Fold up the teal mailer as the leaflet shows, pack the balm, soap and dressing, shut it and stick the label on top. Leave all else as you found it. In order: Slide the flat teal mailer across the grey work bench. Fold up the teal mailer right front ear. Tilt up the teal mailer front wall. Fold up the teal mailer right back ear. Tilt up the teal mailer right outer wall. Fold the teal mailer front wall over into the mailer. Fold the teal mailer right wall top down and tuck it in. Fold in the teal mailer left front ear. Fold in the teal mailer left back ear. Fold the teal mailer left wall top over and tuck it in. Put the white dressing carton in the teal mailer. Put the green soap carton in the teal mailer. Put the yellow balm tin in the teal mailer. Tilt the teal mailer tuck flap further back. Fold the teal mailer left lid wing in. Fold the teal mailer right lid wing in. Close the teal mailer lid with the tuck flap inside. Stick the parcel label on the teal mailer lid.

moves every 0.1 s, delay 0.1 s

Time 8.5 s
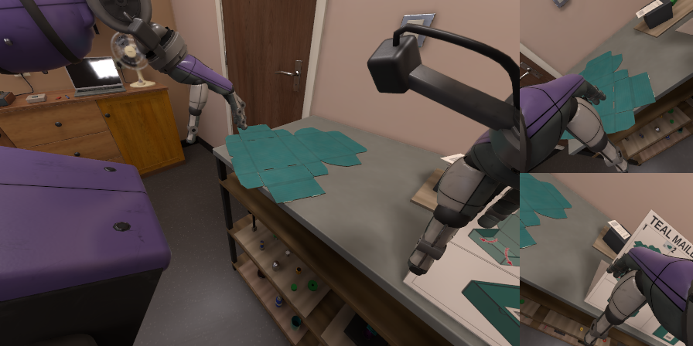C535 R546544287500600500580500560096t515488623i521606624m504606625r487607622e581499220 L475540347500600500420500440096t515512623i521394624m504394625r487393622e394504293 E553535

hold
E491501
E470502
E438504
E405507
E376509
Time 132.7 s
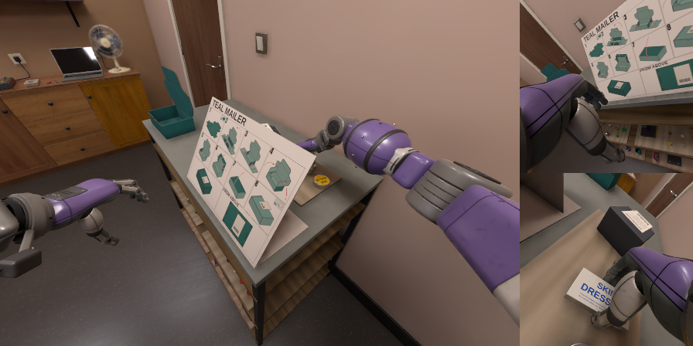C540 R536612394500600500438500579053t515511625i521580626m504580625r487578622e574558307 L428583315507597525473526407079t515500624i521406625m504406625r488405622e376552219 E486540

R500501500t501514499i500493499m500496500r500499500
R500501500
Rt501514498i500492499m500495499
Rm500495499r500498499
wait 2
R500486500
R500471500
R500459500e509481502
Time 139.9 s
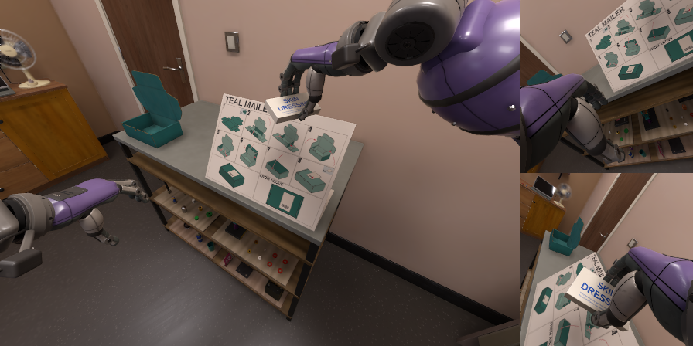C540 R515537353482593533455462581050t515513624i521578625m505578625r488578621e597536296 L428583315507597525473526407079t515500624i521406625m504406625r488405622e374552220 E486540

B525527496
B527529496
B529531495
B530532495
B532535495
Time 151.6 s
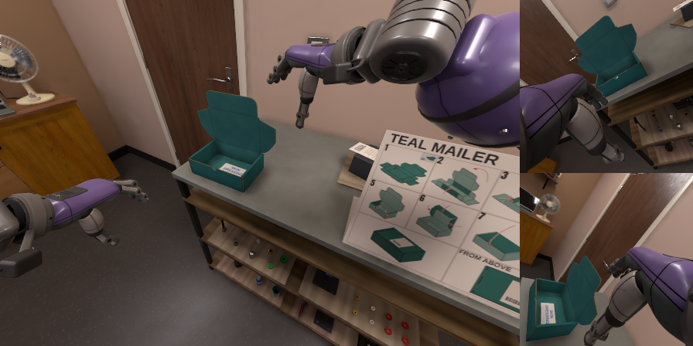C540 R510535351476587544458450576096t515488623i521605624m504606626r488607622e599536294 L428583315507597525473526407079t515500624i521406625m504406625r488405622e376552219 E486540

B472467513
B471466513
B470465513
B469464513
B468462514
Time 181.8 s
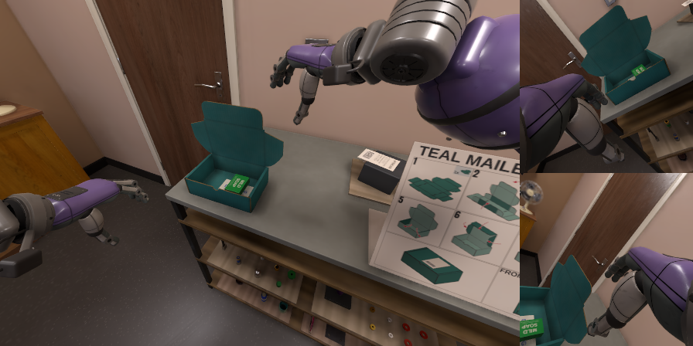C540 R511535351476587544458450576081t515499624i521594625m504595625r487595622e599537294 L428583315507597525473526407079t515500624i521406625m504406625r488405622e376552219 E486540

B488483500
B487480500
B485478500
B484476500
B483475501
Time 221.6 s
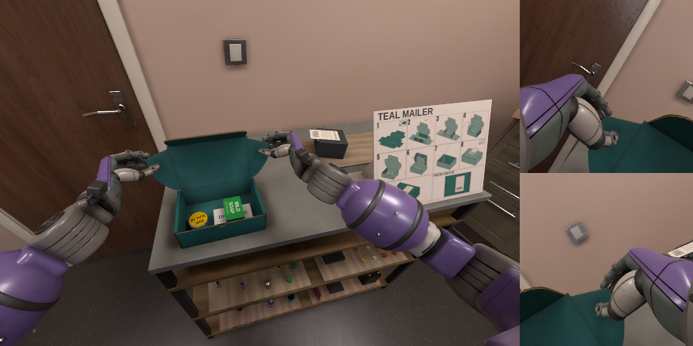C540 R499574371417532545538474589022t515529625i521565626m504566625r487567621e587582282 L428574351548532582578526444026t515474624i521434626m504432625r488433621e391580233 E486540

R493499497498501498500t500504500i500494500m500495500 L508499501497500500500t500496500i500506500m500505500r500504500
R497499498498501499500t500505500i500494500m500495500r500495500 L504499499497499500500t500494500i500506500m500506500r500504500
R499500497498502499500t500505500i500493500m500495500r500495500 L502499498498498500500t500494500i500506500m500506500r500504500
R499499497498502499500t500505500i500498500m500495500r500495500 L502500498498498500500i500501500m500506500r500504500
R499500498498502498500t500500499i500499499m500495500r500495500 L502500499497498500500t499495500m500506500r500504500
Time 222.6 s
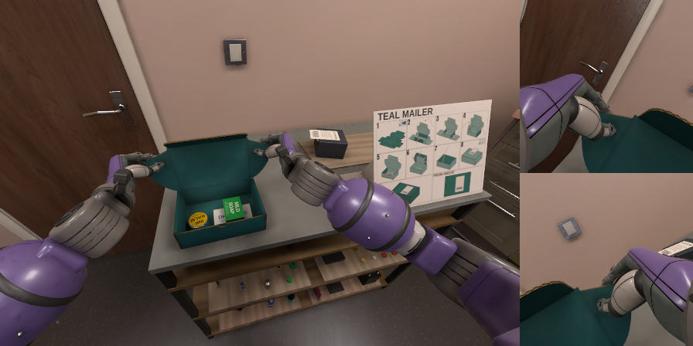C540 R496574368427541554549478584006t515534624i521557625m504553626r488558622e582584285 L432574350536541584585523453005t515463625i521441626m503445627r488440622e395582238 E486540

R495499492497517495500t503522491i499486495m500494496r500495498 L509499496495483503500t502479490i499512495m501508495e525511524
R495500490495517498500t503521491m500493496 L510499495495483499500t502480491i499512496m501508496r501505498e528512524
R494501488493513505500 L511500493497487492500t502481492e525511517
R494502486492509511500t502519492 L512502490499491487500t502482493m500508497e521512509
R494504484495506515500t502518493m501493497 L513504489503494484500m500509496e518514500
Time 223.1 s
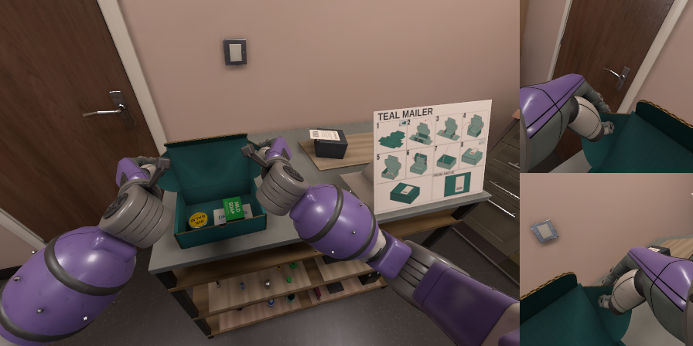C540 R495574363445548568571484568000t515540623i522553625m503554625r488556621e564591287 L436574346512547587596517477000t515459623i521445625m505445625r488443621e409589249 E486540

R494506483499505517500e492514485 L514507489507495484500e516516492
R494509483502504518500e496515480 L514509489511496486500
R494512484504503518500e499517476 L513512490513497487500
R495516485507501516500 L511516490514499489500
R496520486508500515500 L510521490515500492500m500508497r500499501
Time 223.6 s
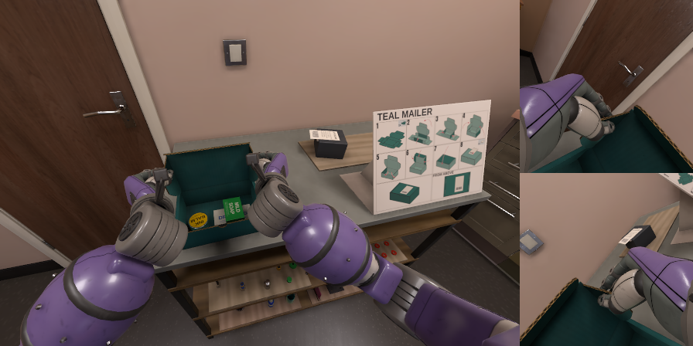C539 R493576355439529574578506562000t516540624i522554625m504554624r488554621e563599277 L441576341515528595599495486000t516459623i521446625m504446625r488446620e415597242 E486540

R497524488508498510500 L508525492512502496500
R498527490507497505500 L506527494508503499500
R498528493507498500500e512504482 L505528496506502503500i499509497m501511495r500503499
R499529495507499497500m501490495r500497499e509503486 L504528497505501506500
R499529498508500496500e505503488 L502528499506500508500e510509482
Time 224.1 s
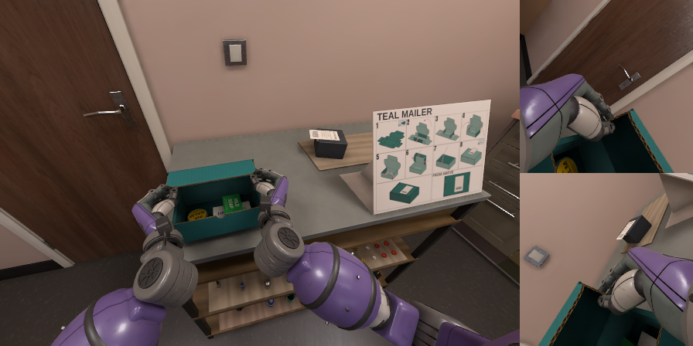C539 R494585350437510577577505563000t515540623i522554625m504556626r488555621e568602267 L443584336516510598599496484000t516460623i521446625m504444626r488444621e415601231 E486540

R499526499509500497500 L501526500506499507500
R499518500i498487495 L501519501503500505500
R499508501502499499500
R499503500
hold
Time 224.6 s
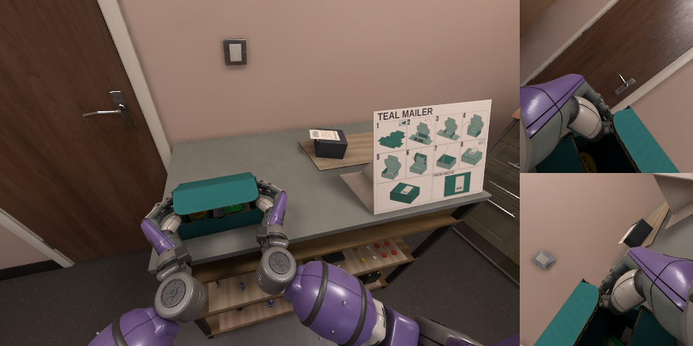C539 R494593348438503579578493562000t515540624i521554625m505554625r488553620e569604262 L444593335513503599599508486000t516460623i520445625m505445626r488447620e419604226 E486540

Rt501514495i499490496m500494498 Lt500484494i500510496m500509495
Rt500505498i500497498m500498499 Lt500487495i500508496r500499500
R499502501t500499500i500501500m500501500r500501500 Lt500489496i500507497m500508496
R499501501t500499500i500501500m500502500r500502500 Lt500490496i500506497r500499501
Rt500498500i500502500m500502500r500503500 Lt500491497i500505499m500507497r500499501
R500500501t500498500i500502500m500503500r500503500
R501499500499499498500r500503500 Lt499492497m500506497
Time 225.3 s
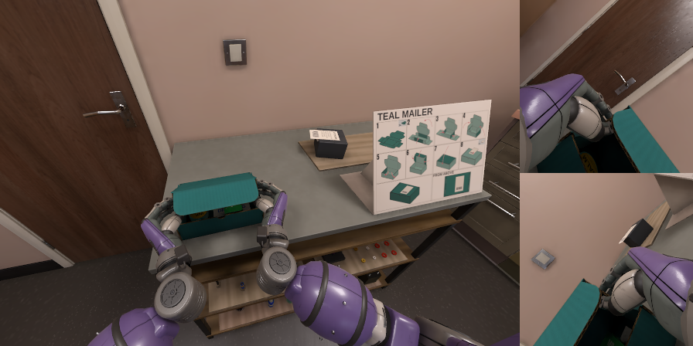C539 R494593348438503578578494562005t515537624i522557625m505557625r488555620e569604262 L444593335514503599599508486000t516460624i521445625m504445625r488445621e419603226 E486540

R504497494499499493500t500492500i500509500m500508500r500506500 Li499504498
R507495487499499488500t500492500i499512499m500509500r500512501
R509493482499498484500t500492500i499508500r500510501
R510493483499496483500t500498500i499501500m499501500r500504501e524489501
R509494491500492484500t500494500i500503500m499504500r500505500e529483507
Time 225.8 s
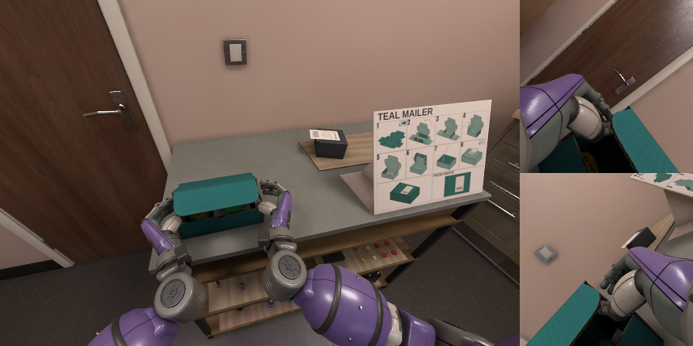C540 R497591342437517576574480565024t515528624i521568625m505566625r488567621e577600262 L444593335514503599599508486000t516461624i521445625m504446625r488445621e419603226 E486540

R508495499501489485500t500490501i500508500m499509500r500509500e532478510 Lt499492498
R508496503502487486500m500509500e532475511
R508496504502487487500e531472511
R508495505502487487500t500498500
R508495505502486486500
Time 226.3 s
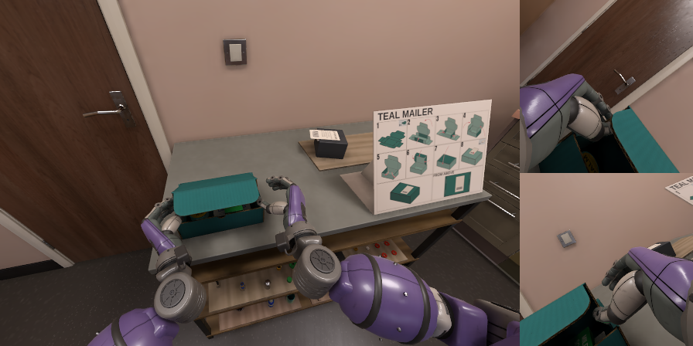C540 R501589342430533563551462577041t515519625i521575625m504575625r488576621e593587267 L444593335514503599599508486001t515461624i521445625m504446625r488445621e419603226 E486540

R507497505501486486500
R505496505501487487500t500498500i500502500m500502500r500502500
R502496506502487487500t500492500i500507500m500508500r500507500
R500497506502486487500t500491500i500509500m500509500r500509500
R498497507501486486500
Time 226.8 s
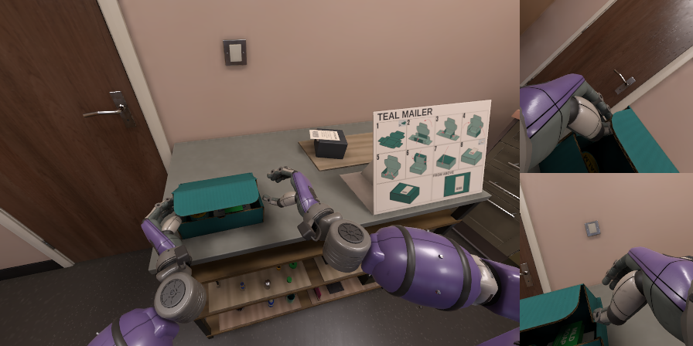C540 R503588343426548548523451584046t515517625i521577625m504577625r488578621e602575271 L444593335514503599599508486000t515461624i521445625m504446625r488445621e419603225 E486540

R497497507500487486500t500496500
R495498507501486486500
R495499507501486487500
R495498507501487487500
R495497508501487486500 Li500503499r500501499
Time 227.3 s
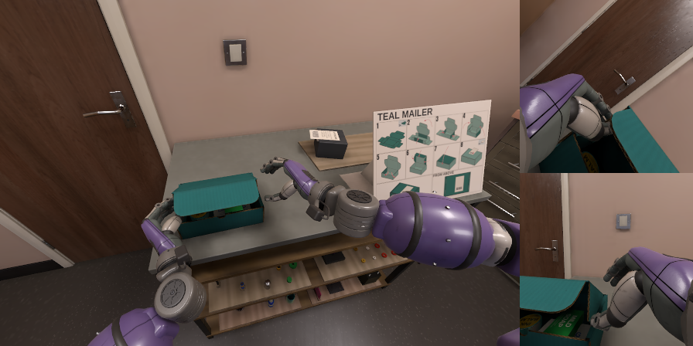C540 R501587346431567529485448584060t515509625i521584625m504584625r488585621e605559281 L444593335514503599599508486000t515461624i521445625m504446625r488445621e419603226 E486540

R494497507501486486500
R495498507500486487500
R495498507501487487500
R494498507501487486500
R491499508501486486500e483455525
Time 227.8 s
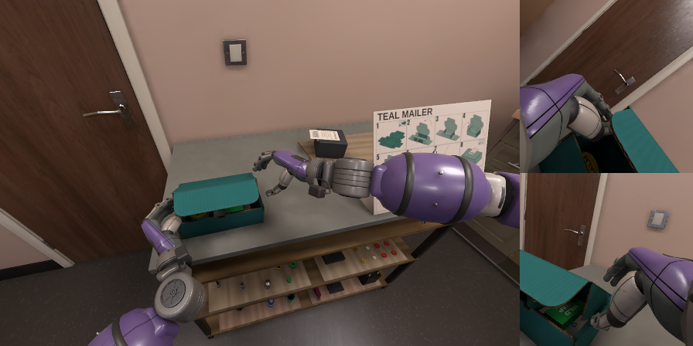C540 R499587350444582515453454575060t515509625i521584625m504584625r488585621e602543291 L444593335514503599599508486001t515461624i521445625m504446625r488446620e419603225 E486540

R489500510501487487500
R485505513501492491500
R482509513500496495500
R487509508
hold
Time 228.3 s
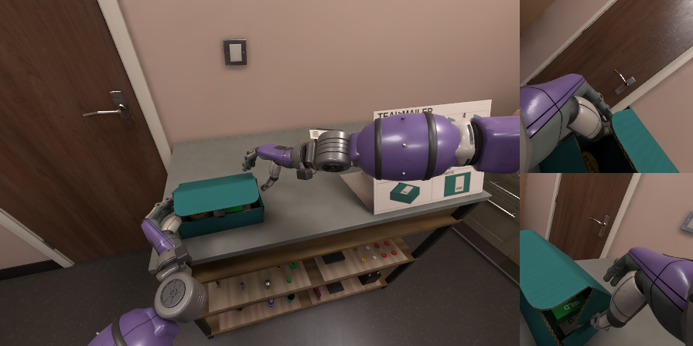C540 R493589354456590508435462566060t515509625i521584625m504584625r488585621e591531301 L444593335514503599599508486001t515461624i521445625m504446625r488446620e419603225 E486540

L500501500
hold
R499502500
R497507499500501500500
R496512499500502500500
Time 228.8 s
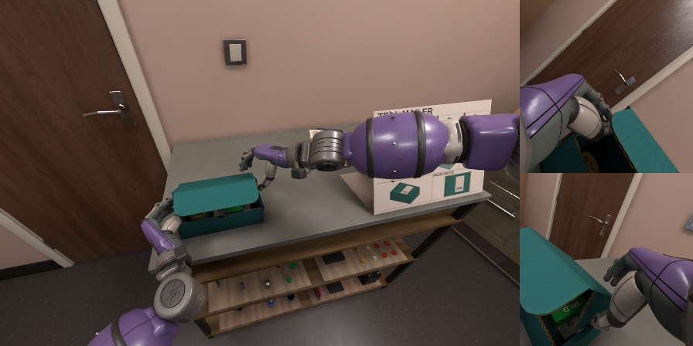C540 R491590355457590508435463566060t515509625i521584625m504584625r488585621e590533302 L444593334514503599599508486001t515461624i521445625m504446625r488446620e419603225 E486540

R497514499
R498513500 Lt500494498i500502500m500504498
R499508500 Lt500498499i500501500m500502499
R500508500 L500501501t500501500i500499500m500499500r500499500
Rt501500500 Lt500502500m500499500r500498500
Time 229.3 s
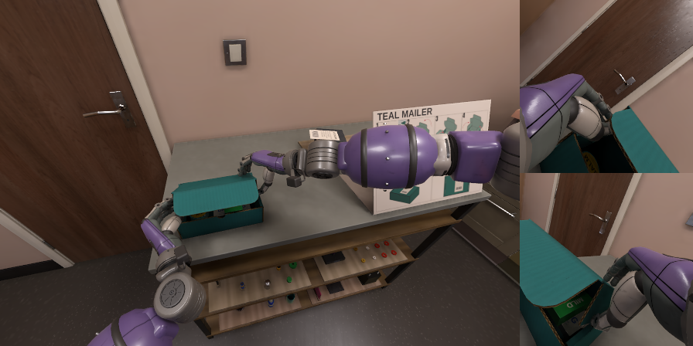C539 R490594355457590508436463567060t514510624i521585625m504584625r488585621e590537303 L444593335514503599599508486002t515461624i521444625m504445625r488446620e418603226 E486540

Lt500502500i500498500m500498500r500497500
Rt501499500 Lt500503500i500497500m500498500r500497500
Lt500506500i500494500m500493500r500494500
Lt500507500i500492500m500492500r500492501
Ri500498500 Li500495500r499491501
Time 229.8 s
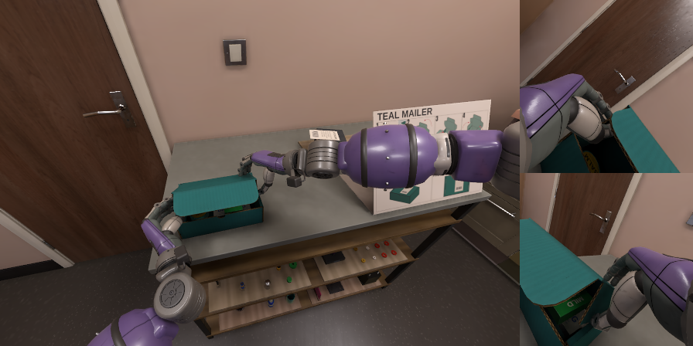C539 R490594355457590508436463567060t515510624i521585625m504584625r488585621e590537302 L444593335514504599599508485011t515466624i521440625m504440625r488441620e418603226 E486540

Lr499495501
Rt501498501 Lr499499501
Ri500498501
L499499501r500501500
hold
L499499500t500503501i500498501m500498500r500498500
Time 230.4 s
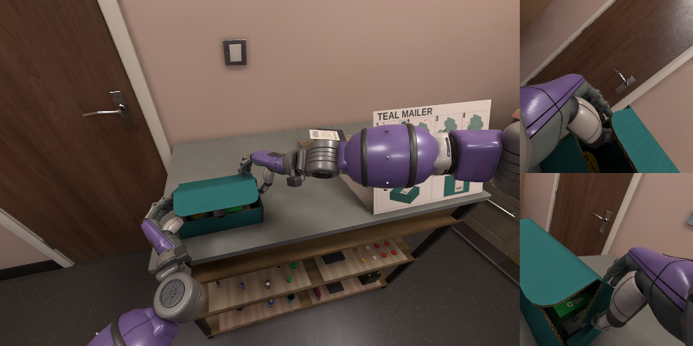C539 R490594355457590508436463567060t515510624i521585626m504584625r488585621e590537302 L444593335514504599599508485020t515470624i521436625m504435625r487435622e418603226 E486540

Ri500498500 L500497494496501505500
L500495487493503510500t500503500i500497500m500497500r500497500
Rt500498500 L499493483491504513500t500507500i500492500m500493500r500492500
Rt500497500i500498499 L498493483491506514500t500508500i500491500m500492500r500491500
L496494489492508514500t500507500i500493500e471482491
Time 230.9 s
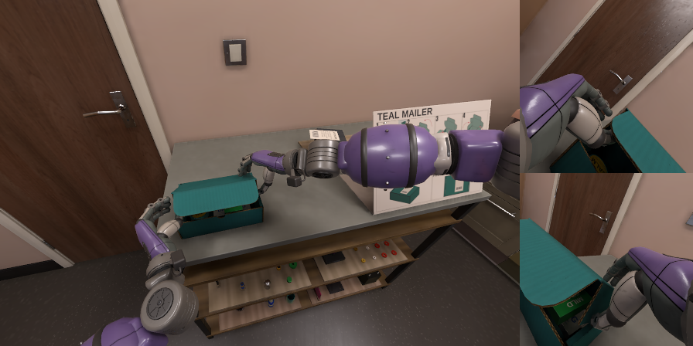C539 R490594355457590508436463567060t515510624i521584626m504584625r488585621e590537302 L444591329517516597596520480031t515476625i521430626m504430625r487429622e411600221 E486540

L493495495494511514500e467477494
L491495499495513513500e466475495
L491496500495513512500e468473495
L491495501495513512500
L492496501495513512500
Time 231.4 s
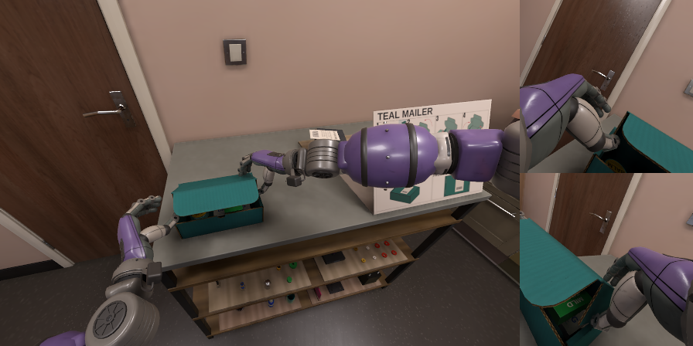C539 R490594355457590508436463567060t515510624i521584625m504584625r488585621e590537303 L441589326530531590584537460041t515481624i521425626m504425626r487424622e397590218 E486540

L492496501494513512500
L493494502494513512500t500502500i500498500m500498500r500499500
L496492502492512511500t500508500i500493500m500492500r500493500
L499490501490511510500t500511500i500490500m500489500r500490500
Ri500499501 L501487501488511510500t500509500
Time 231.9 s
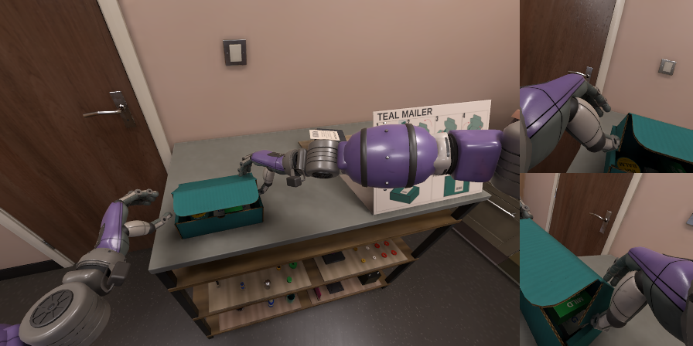C539 R490594355457590508436463567060t515509624i521584625m504584625r488585621e590537303 L438587326541548578562547438045t515483625i521423626m504423626r487422622e384574218 E486540

Rt501497500 L503486502487510510500
L504486502486509509500
L506486502486509509500
L507487502486509509500
L510488503486508509500
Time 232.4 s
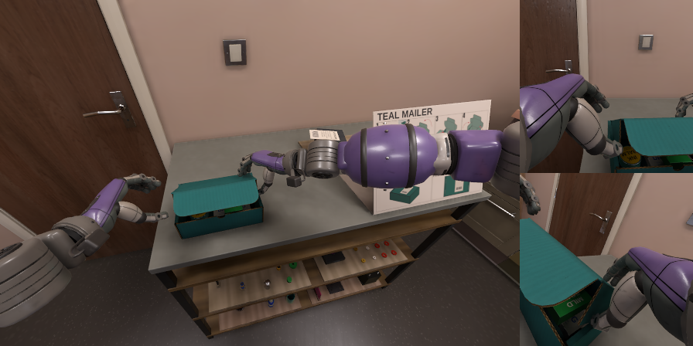C539 R490594355457590508436463567060t515509624i521585626m504584625r488585621e590537302 L440580326542571556541540418062t515492625i521415626m504414626r487414622e378558224 E486540

Rt501496501 L515490505486507510500
L521493507485505510500e508491542
L529497509484503511500
Ri500498499 L535500511485501511500
Rt500498500i500500499r500498500 L538501512485500512500
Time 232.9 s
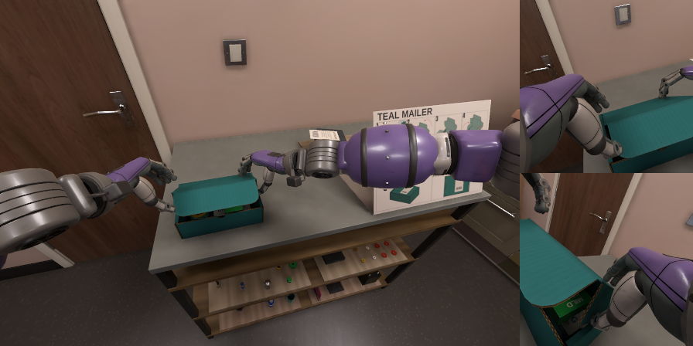C539 R490594355457590508436463567060t515509625i521584626m504584625r488585621e590537303 L451576328531591528526520405062t515492625i521415626m504414625r487414622e384553250 E486540

Rt500504500i500498500m500498500r500495500 L539501512485500512500
Rt500506500 L539502512486500512500e543487556
Rt500507500i500496501m500497500r500496500 L538502512486500512500
Ri500496500r500497500 L538501512486500512500
Rt500504500 L534501511487499510500
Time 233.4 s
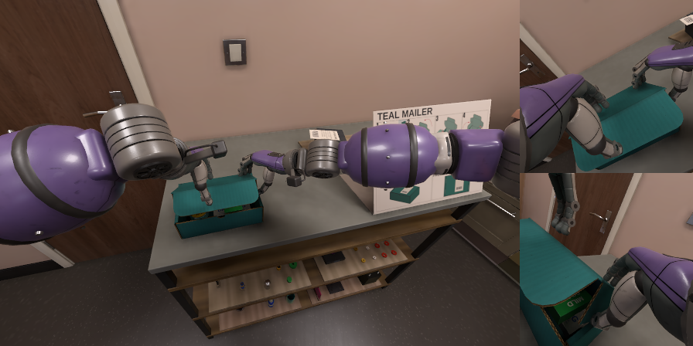C539 R490594354457590508436463567058t515511625i521585626m504583625r488580621e590537302 L471577333510600502523500403062t515492625i521415626m504414625r487414622e408546279 E486540

Rt500503500i500498500m500499500 L521502507492500506500
Rt500502500 L508501503
Rt500501500i500499500 L499501501500500500500
hold
Rt501500500
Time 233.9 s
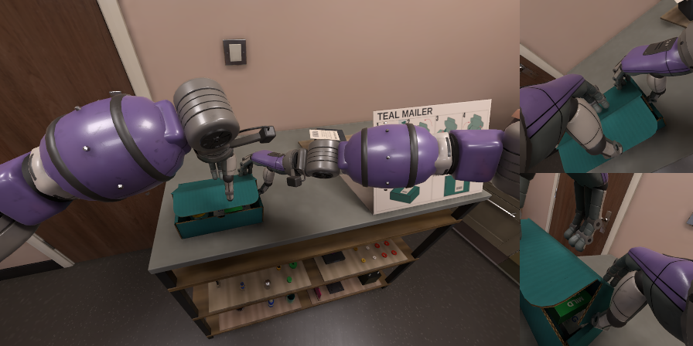C539 R491594355457590508436463567058t515510624i521584626m504583625r488578621e590537302 L478577335502600492524492403062t515492625i521415626m504414625r487414622e416545284 E486540

hold
hold
L499501502
hold
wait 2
L498507504499500500500
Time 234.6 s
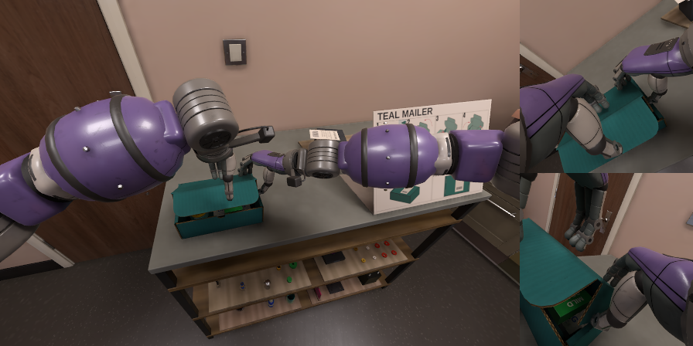C539 R490594355457590508436463567059t515510624i521584626m504582625r488578621e590537302 L478577335502600492524492403062t515492625i521415626m504414625r487414622e416545284 E486540

L497513508
R499508501 L497515509502499501500
L498513507507500502500
L498512505512500503500
L498512504515500503500e494506495
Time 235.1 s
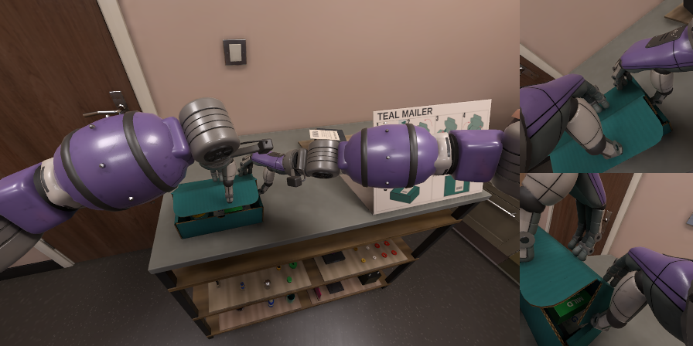C539 R490594355457590508436463567058t515510624i521584626m504582625r488578621e590537303 L477584338499600501524501403063t515493624i521415626m504414625r487414622e415548283 E486540

L498512506516500504500
L498512509514500503500t500498500
Rt500499500 L497513511509500502500
L496513514
Rm500502500r500507500 L495513516499500500500t501496500
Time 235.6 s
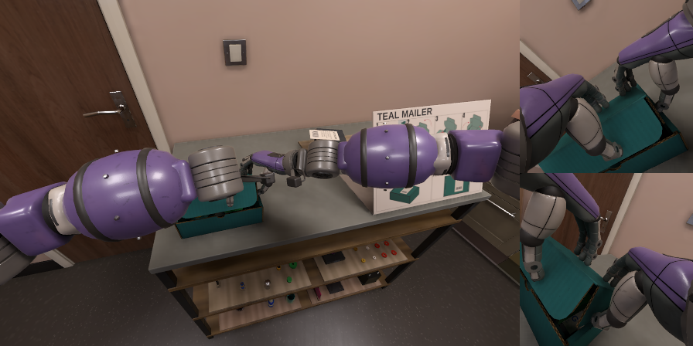C539 R490594355457590508436463567056t515512624i521584626m504582625r488578621e590537303 L475589343495598520524521405066t514495624i521415626m504414625r487414622e414552281 E486540

L496513514t501495500
Rt500496501i500501500 L499513505501500500500t502493500
Rt500494501m500501500 L502512494503500501500t502495501i500497500m500498500r500497500
L503508488498500499500t503495501i500497500m501498500
Rt500492501 L503502487492499497500i500498500e500496501
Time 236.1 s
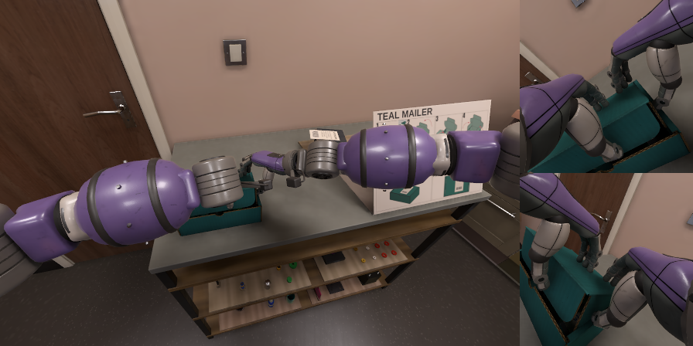C539 R490595355457590508436463567056t515513624i521584626m504584625r488585621e590537303 L475594344494597521523522405071t514496624i521411625m504409625r487413622e414554281 E486540

L504498486488500497500t502495500m500501500r500501500
Rt499491500 L504497485487500497500t500494500i500506501m500505500r500503500
L503499489490500498500t499495500r501500500
Rt499490500 Lt499494500i500508500m500507500
Rt499489500 Lt499506500i500502500m500507500
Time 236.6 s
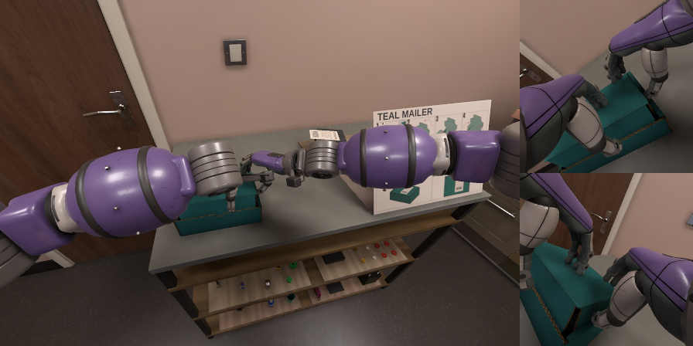C539 R490594355457590508436463567057t516513624i521584626m504584625r488585621e590537302 L477592338498600506525507403064t515487625i521410626m504406625r488412622e414552281 E486540

Li500502500m500507500
R500507499t499488500 L500503499m500508500
R501503499 L499504500493501498500i499502500
R504499500t499487500 L498505500488503497500m500509500
R507494501t499488499 L498507499487503497500m500508500
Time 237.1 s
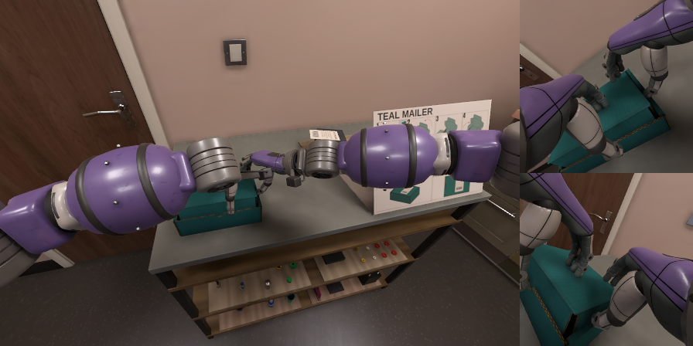C540 R490594355457590508436463567060t515509625i521584626m504584625r488585621e590537302 L476593338500600501524501403068t515494625i521412626m504410625r488411622e414552281 E486540

R509490502t499494499 L499509497489502497500i500499500
R511488503t501505500 L501512496491500498500
R511490503t501508500 L501514496495500499500
R507494502t501508500 Lm499500500
L500505499i501502500m500496500
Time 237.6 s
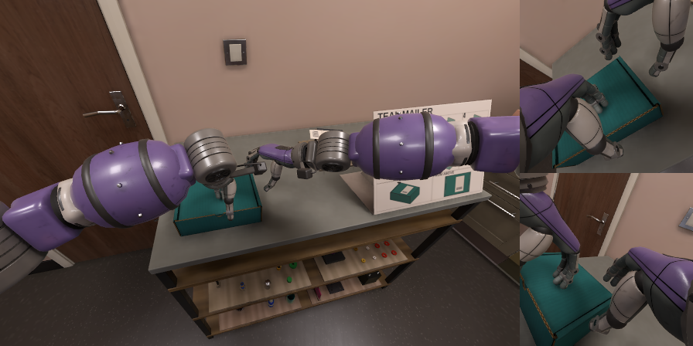C540 R495589356457590509436463567063t515506624i521584626m504584625r488585621e592531300 L476597336503599488521487403066t515494625i520410625m504417625r488411622e415554281 E486540

Lm500495500
Li501503500
L500504499
hold
R505496502500502500500t500506500i500495500m500494500r500494500 L500498499i501503501
R513490505501504500500t500512500i500489500m500489500r500489500 L499487500i501504501
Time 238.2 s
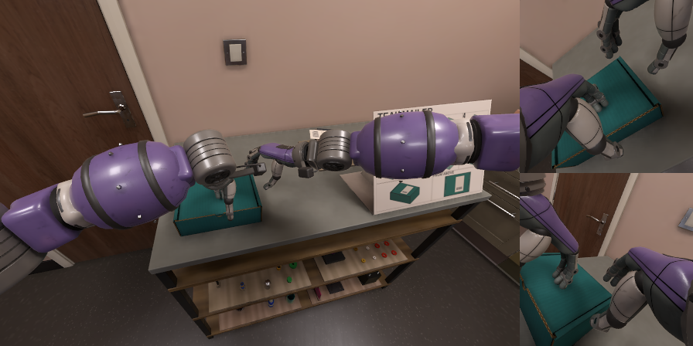C540 R496589356457590509437463568059t515510624i521584626m504583625r488584621e593530300 L476597336503599487521487403067t515494625i521412625m504412625r488411622e414554280 E486540

R519486509502508499500t500512500i500488500m500488500r500488500 L495479501499504500500t500496500i500507500m500506500r500505500
R520485512503513498500t500511500i500488500m500488500r500488500 L489478500500510500500t500490500i499510500m500512500r500511500
R518488514503517497500t500508500i500494500m500495500r500495500 L483486498501515499500t500490500i499511500m500512500r499511500e477489488
R518488516504519497500t500502500i500495500m500496500r500495500 L479491497501517499500t500490500i500512500m500512500r499512500
R518489516504519497500t500502500r500498500 L479495497501518499500t500490500i500513500m500512500r500512500
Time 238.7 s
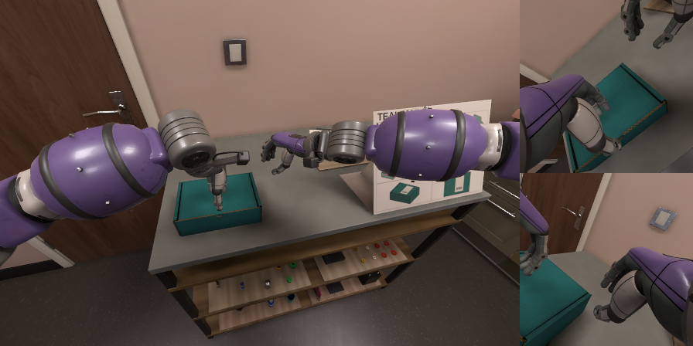C540 R507582363464590523453461579030t515524624i521569626m504569625r488570621e599534295 L469589336501599488502488401045t515485625i521425626m504425625r487423622e406549277 E486540

R518490515504518497500i500497500e500501500 L480497497501518499500t500490500i500513500m500512500r500513500
R518491515504518497500t500509498i499494498m500497499e498498502 L480497496502518499500t500490500i500512500m500512500r500513500
R517492515504518497500t499500500i500500499m500499500 L480497496502518499500t500489500i500507500m500505500r500506500
R518494516504519497500t500500501i500502500 L479496497501518499500t500489500i500505500m500505500r500506500
R518497516504518497500t500497501 L479497497501517499500t501492498i500506498m500503499
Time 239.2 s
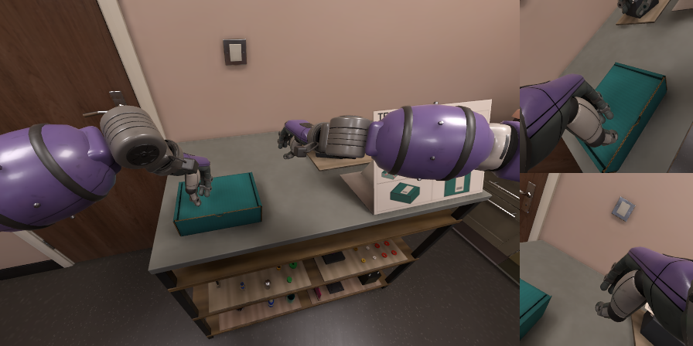C540 R517577372480590539480457588025t515527624i521566625m504567625r488568621e598535296 L459587334499600490469490405015t515469625i521440626m504439625r487438622e395548267 E486540

R518497517504518497500 L480497496501517499500t500498500i500501500m500502500
R518497517504518497500 L480497496501518499500t500498500m500501500
R518498516504518497500 L480497496501518499500
R519498517504519497500 L480496497502518499500i500499500
R519498518504519497500e484499512 L480496496502518499500
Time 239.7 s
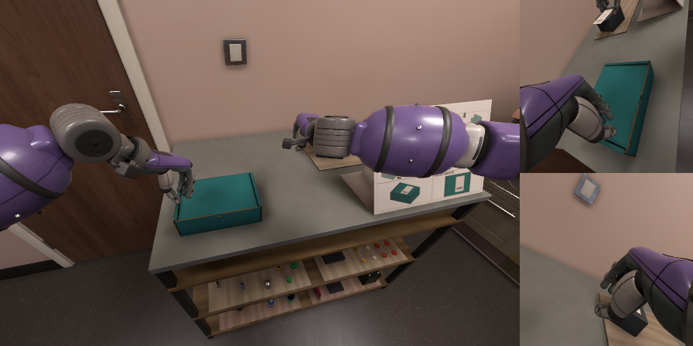C540 R527575380497587549505451587026t515526624i521567625m504567625r488568621e594536299 L449585332498600493443493418009t515465625i521442626m504441625r487441622e389547260 E486540

R518498517504518497500 L480497496501518500500
R518497517504518496500 L480497496501518500500
R518498517503519497500 L480497497501518499500
R518497518504519497500 L480496497502518499500
R518498518504518497500 L479497496502518500500e497496497
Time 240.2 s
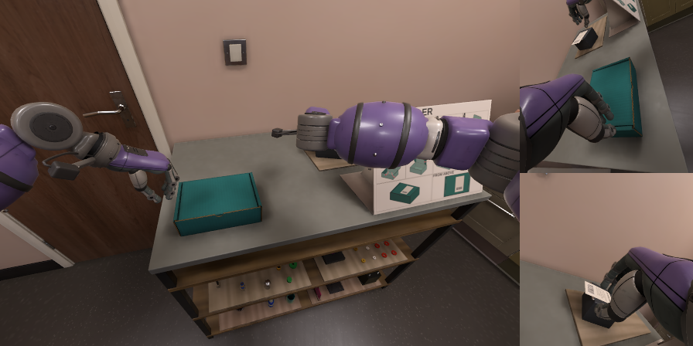C540 R537574390519583552531445577026t515526624i521567625m504567625r488568621e586537305 L438583330498600496419496442008t515465625i521441626m504441625r487441622e386547256 E486540

R518498518504518497500 L479497496501518500500
R519498518504519497500e475501512 L479497496501518499500
R514498514503514497500 L485497497501514499500
R507499507502507498500 L492499499
L499499500
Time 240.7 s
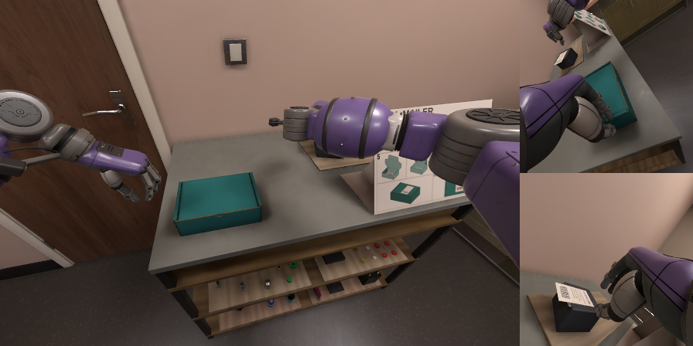C540 R547572398538579548549438562026t515526624i521567625m504567625r488568621e574538311 L429581328499600499406499467008t515465625i521441626m504441625r487441622e386546255 E486540

R500500500500500500500
hold
R499500500
hold
L500500499
